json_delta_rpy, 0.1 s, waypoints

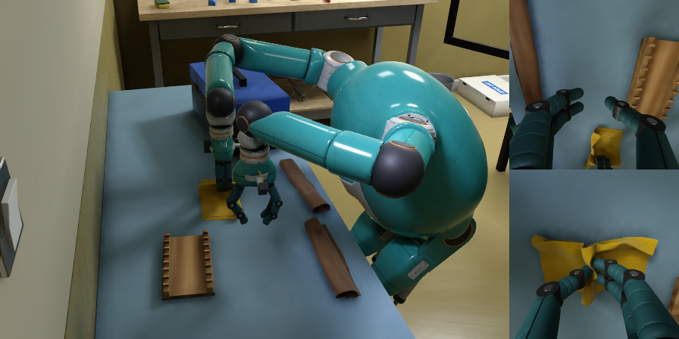R 479 4 42, 0 2 -100, 10 99 2, 0, tips 0 -10 146, 12 5 147, -12 5 147. L 449 262 115, 0 0 -100, 100 -3 0, 30, tips 0 24 145, 12 -23 147, -12 -23 147. Base. Camera 643 1180 788, -18 -84 -51, -98 21 0

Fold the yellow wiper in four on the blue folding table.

{"right": {"position": {"x": 0.3, "y": 0.0, "z": 9.1}, "thumb": {"thumb_x": 0.0, "thumb_y": 22.4, "thumb_z": -11.8}, "index": {"index_x": 0.0, "index_y": -16.3, "index_z": -8.3}, "middle": {"middle_x": 0.0, "middle_y": -19.1, "middle_z": -10.0}}, "left": {"position": {"x": -0.6, "y": 0.9, "z": 0.5}, "rotation": {"roll": -0.1, "pitch": -0.2, "yaw": 0.0}, "thumb": {"thumb_x": 0.0, "thumb_y": 0.1, "thumb_z": 0.0}, "index": {"index_x": 0.0, "index_y": 0.6, "index_z": -0.1}, "middle": {"middle_x": 0.0, "middle_y": 0.4, "middle_z": -0.1}}, "base": {"forward": -0.6, "left": 0.0, "turn_left": 0.0}}
